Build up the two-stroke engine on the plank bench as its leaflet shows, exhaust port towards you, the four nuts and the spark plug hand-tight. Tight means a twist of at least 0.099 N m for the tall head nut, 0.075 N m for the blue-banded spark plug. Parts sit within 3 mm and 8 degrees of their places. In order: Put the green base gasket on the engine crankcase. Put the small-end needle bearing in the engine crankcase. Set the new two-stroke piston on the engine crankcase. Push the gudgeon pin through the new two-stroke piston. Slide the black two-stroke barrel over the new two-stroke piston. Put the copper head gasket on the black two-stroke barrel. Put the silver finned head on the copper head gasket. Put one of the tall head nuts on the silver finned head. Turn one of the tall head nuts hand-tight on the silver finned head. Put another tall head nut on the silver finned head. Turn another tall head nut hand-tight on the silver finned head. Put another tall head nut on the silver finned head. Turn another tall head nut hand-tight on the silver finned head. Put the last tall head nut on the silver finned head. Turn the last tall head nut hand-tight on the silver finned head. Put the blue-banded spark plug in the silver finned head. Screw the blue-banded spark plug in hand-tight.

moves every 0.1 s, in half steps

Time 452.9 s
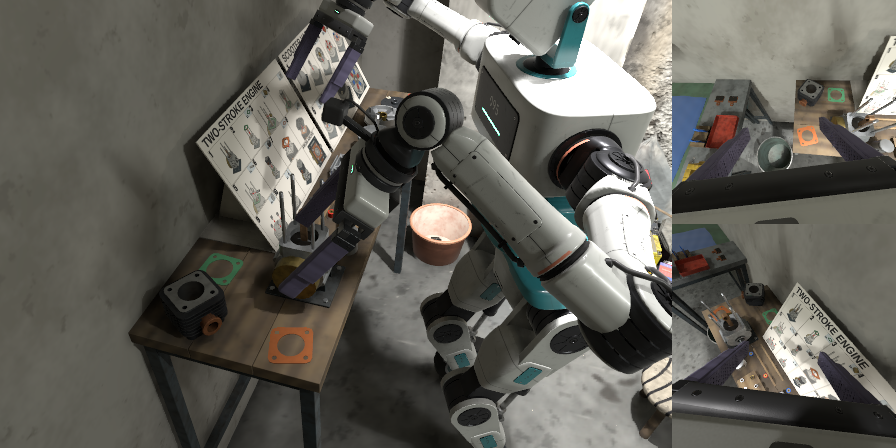C540 R487628504451581467444500583128e546607591 L491628380441581504507500600128e580610339

B501500567
B501500571
B502500575
B502500578
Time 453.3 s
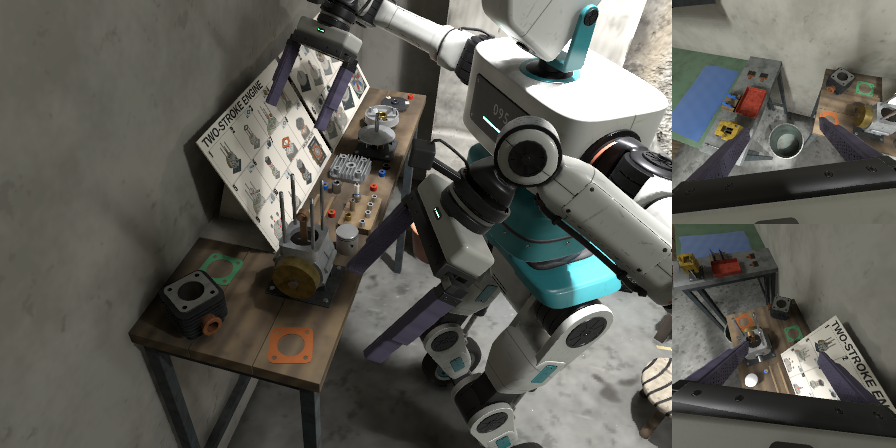C540 R482628475460581457427500569128e521607573 L514628355442581491485500599128e609611335

R499500497 L501500498500498500500 B502500580
L501500498 B501501581
B501501581
B502500581
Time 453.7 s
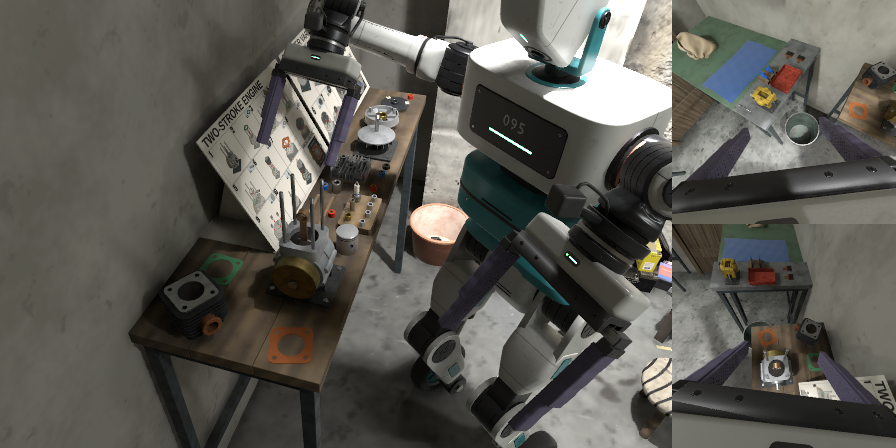C540 R486628442472581449413500549128e499607547 L546628334446581477460500592128e643611338

B502500580
R499500502 B502500577
B501500574
B501500571
